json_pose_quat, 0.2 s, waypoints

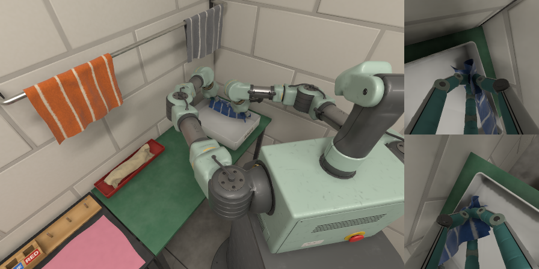R 618 -16 908, 37 -38 -85, -59 61 -53, 0, tips 0 -6 147, 6 0 146, -9 7 149. L 754 115 917, 43 -30 -85, 69 -49 53, 3, tips 0 9 147, 8 -6 146, -7 -7 148. Base. Camera -196 307 1625, 69 -9 -72, -15 -99 -3
{"right": {"position": [0.618, -0.016, 0.908], "rotation": [0.103, -0.361, 0.891, -0.257], "gripper": 0.000, "thumb": [0.000, -0.006, 0.147], "index": [0.006, 0.000, 0.146], "middle": [-0.009, 0.007, 0.149]}, "left": {"position": [0.754, 0.115, 0.917], "rotation": [0.244, 0.853, 0.443, 0.128], "gripper": 0.003, "thumb": [0.000, 0.009, 0.147], "index": [0.008, -0.006, 0.146], "middle": [-0.007, -0.007, 0.148]}, "base": [0.000, 0.000, 0.000]}

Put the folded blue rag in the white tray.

{"right": {"position": [0.616, -0.015, 0.902], "gripper": 0.050, "thumb": [0.000, 0.026, 0.122], "index": [-0.031, -0.018, 0.108], "middle": [0.033, -0.019, 0.107]}, "left": {"position": [0.751, 0.117, 0.909], "gripper": 0.045, "thumb": [0.000, -0.024, 0.122], "index": [-0.027, 0.016, 0.111], "middle": [0.032, 0.018, 0.107]}}
